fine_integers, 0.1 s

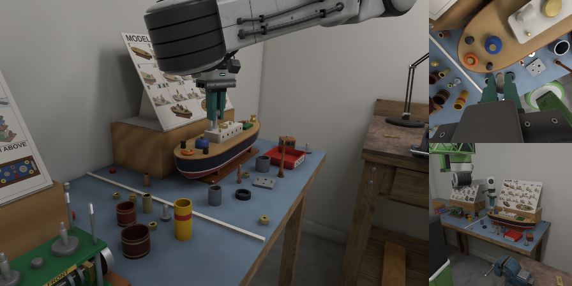R 651 -79 204, -1 1 -100, -57 -82 0, 15. Base. Camera 428 626 376, 29 -90 -32, -95 -31 3
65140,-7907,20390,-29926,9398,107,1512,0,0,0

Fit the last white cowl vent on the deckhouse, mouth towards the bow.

65724,-12804,20177,-30765,6279,47,925,10,-5,1
